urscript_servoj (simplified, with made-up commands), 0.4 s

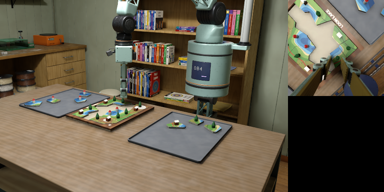R joints 16 49 115 0 15 37, 697 -188 879, 1 0 -100, -80 -61 0, 35. Torso joints 240. Camera 1838 663 1298, -81 -51 -29, -54 84 2
servoj([0.2741, 0.8594, 2.0085, 0.0049, 0.2692, 0.6407])
rq_move(204)
set_torso([0.240])

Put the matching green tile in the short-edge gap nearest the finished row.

servoj([0.1526, 0.8578, 2.0012, 0.0102, 0.2781, 0.3216])
